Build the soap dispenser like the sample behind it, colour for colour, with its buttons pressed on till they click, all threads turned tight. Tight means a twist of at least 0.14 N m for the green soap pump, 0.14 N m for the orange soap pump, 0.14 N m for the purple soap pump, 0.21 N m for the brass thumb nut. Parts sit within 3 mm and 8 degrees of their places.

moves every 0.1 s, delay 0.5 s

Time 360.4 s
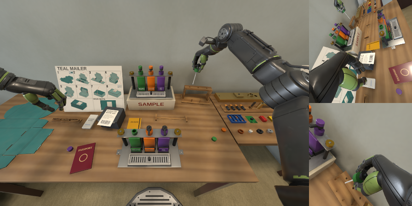C544 R566569397500600501472499596023t515527624i525564625m506565626r490543556l478542551e589541303 L400574322500600501412500453014t515468624i523439626m507439625r490460566l479461559e366552244 E500543

B475550500
B478544500
B482535500
B487526500
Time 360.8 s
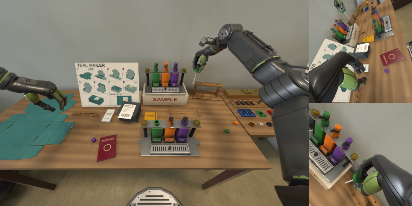C544 R567569397500600501472499596023t515527624i525564625m506565626r490543556l478542551e592541305 L401575323500600501412501453014t515468624i523439626m507439625r490460566l479461559e370552247 E500543

B492517500
B497508500
hold
R502500500
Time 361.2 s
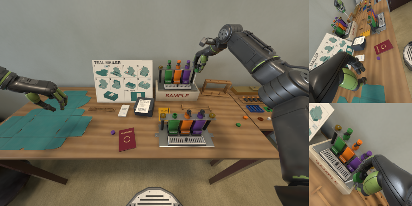C544 R567569398501600501472499596023t515527624i525564625m506565626r490543556l478542551e592542305 L401575323500600501412501453014t515468624i523439626m507439625r490460566l479461559e370552247 E500543

hold
hold
hold
hold
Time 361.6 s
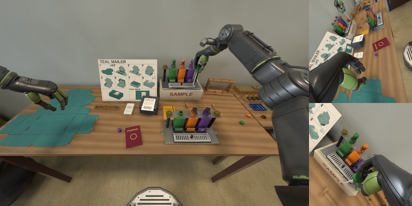C544 R568569398501600501473499596023t515527624i525564625m506565626r490543556l478542551e590542304 L402575323500600501411501453014t515468624i523439626m507439625r490460566l479461559e368552246 E500543

hold
hold
hold
R499492494500497500500
